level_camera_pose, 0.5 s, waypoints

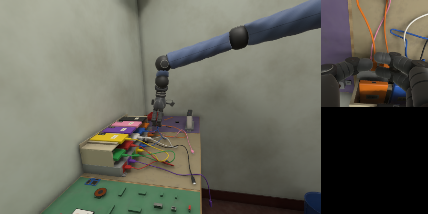R -32 327 904, -14 99 3, -21 0 -98, 3, tips 0 -15 159, 15 8 161, -15 13 160. Base. Camera 1200, -1 23 97, 100 5 0
R492582476486599503479500402003t500500500i500500500m500500500 B500500500

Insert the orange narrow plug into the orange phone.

R488582476486599503478500402000t500513492i500488493m500490495
